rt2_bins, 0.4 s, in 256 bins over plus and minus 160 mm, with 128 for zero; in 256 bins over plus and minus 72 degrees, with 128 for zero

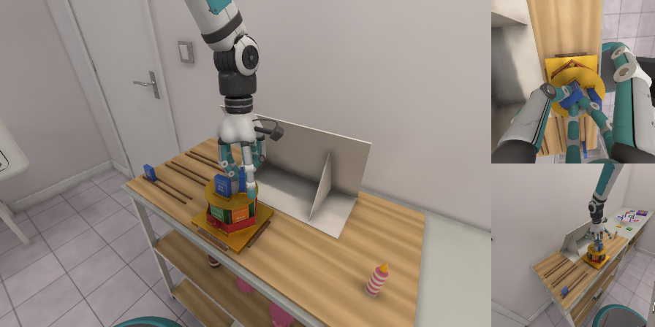R 473 -226 183, -10 -8 -99, -45 89 -3, 16, tips 0 -16 148, 89 -29 145, 10 13 147, -9 13 147, -89 -29 145. Base. Camera 107 -462 497, 71 44 -55, 52 -86 -2

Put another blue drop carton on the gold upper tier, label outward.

0 128 128 130 128 128 128 220 128 124 128 130 127 127 130 131 128 125 131 128 127 127 127 128 128 128
